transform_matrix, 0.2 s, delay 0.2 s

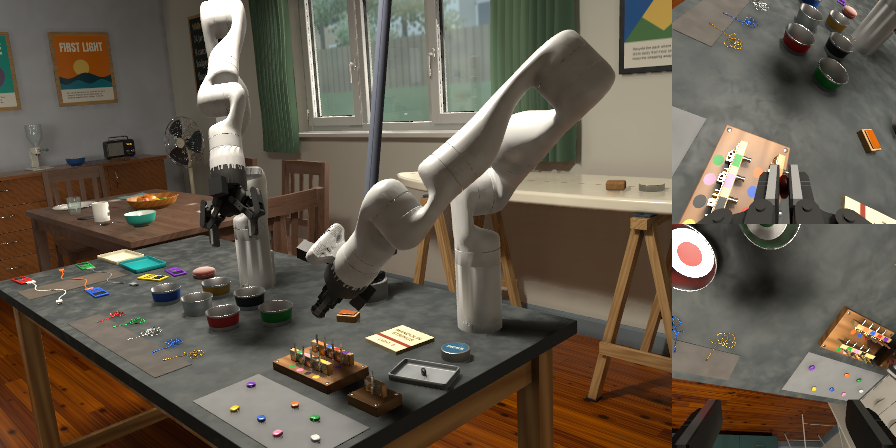R 354 -76 229, 30 30 -91, -30 93 21, 85. L 394 185 129, -25 -72 -64, -92 -2 38, 6. Camera 1246 913 511, -76 -61 -20, -61 79 -8
right matrix: -0.905 -0.298 0.302 0.354 -0.208 0.932 0.298 -0.076 -0.370 0.207 -0.905 0.229; gripper: 0.085
left matrix: 0.286 -0.924 -0.252 0.394 -0.691 -0.017 -0.722 0.185 0.663 0.381 -0.644 0.129; gripper: 0.006

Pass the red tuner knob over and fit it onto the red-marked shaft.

right matrix: -0.906 -0.298 0.300 0.355 -0.208 0.932 0.296 -0.076 -0.368 0.206 -0.907 0.229
left matrix: -0.054 -0.986 -0.157 0.386 -0.719 0.148 -0.679 0.202 0.693 0.076 -0.717 0.102; gripper: 0.000
